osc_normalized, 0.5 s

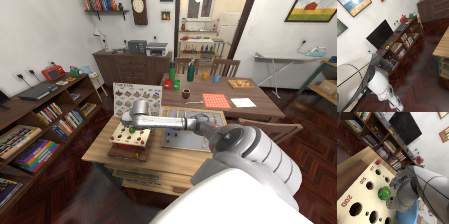R 633 -201 157, 14 -19 -97, 84 55 2, 39, tips 14 23 134, 25 78 135, 7 79 135, -11 43 71. L 353 420 492, -1 0 -100, -97 -26 1, 104, tips 9 10 133, 25 -112 135, 6 -113 135, -11 -113 131. Base. Head -42 42. Camera 116 -54 719, 55 -50 -67, -67 -74 0

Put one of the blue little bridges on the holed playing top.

[-0.310, -0.588, 0.140, 0.118, 0.096, 0.087, 0.44, 0.002, 0.024, 0.000, 0.000, -0.017, 0.000, 0.000, -0.036, 0.000, 0.000, 0.000, 0.000, -0.002, -0.004, 0.002, 0.000, 0.000, 0.000, -1.00, 0.000, 0.000, 0.000, 0.000, 0.000, 0.000, 0.000, 0.000, 0.000, 0.000, 0.000, 0.000, 0.000, 0.000, 0.000, 0.000, 0.000]
